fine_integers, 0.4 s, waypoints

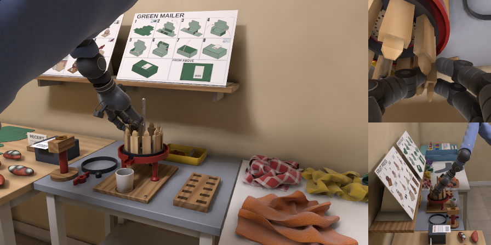R 704 44 173, 61 8 -79, -8 100 4, 7, tips 0 -14 176, 15 16 178, -15 14 178. Base. Camera 141 -580 395, 79 56 -24, 59 -81 3
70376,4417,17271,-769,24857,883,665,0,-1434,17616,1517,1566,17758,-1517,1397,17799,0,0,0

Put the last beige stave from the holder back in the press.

70360,4402,16362,-770,24858,883,0,0,-65,17006,1517,500,17370,-1517,299,17379,-3,-2,1
